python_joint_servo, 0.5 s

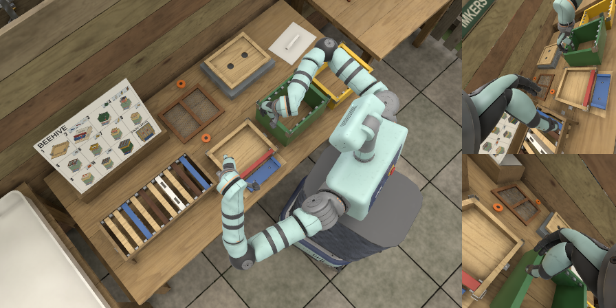R joints 102 42 -70 117 112 -125 154, 465 -23 208, -13 7 -99, 96 -26 -14, 30, tips 12 18 104, 18 60 105, 4 61 105. L joints 57 77 12 114 150 -128 51, 427 300 383, 0 0 -100, -70 72 0, 66, tips 13 0 105, 18 -79 105, 4 -78 105. Torso joints 157. Base. Camera 183 637 1740, 19 -27 -94, -83 -56 -1
right.servo_j([1.784, 0.733, -1.223, 2.047, 1.953, -2.175, 2.687])
right.gripper.move(0.030)
right.move_thumb(0.012, 0.018, 0.104)
right.move_index(0.018, 0.060, 0.105)
right.move_middle(0.004, 0.061, 0.105)
left.servo_j([0.987, 1.350, 0.202, 1.990, 2.624, -2.239, 0.892])
left.gripper.move(0.066)
left.move_thumb(0.013, 0.000, 0.105)
left.move_index(0.018, -0.079, 0.105)
left.move_middle(0.004, -0.078, 0.105)
torso.move(0.157)
base.move(0.000, 0.000, 0.000)

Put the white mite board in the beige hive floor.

right.servo_j([1.528, 1.069, -1.028, 2.152, 1.800, -2.077, 2.295])
left.servo_j([0.988, 1.350, 0.200, 1.990, 2.624, -2.239, 0.892])
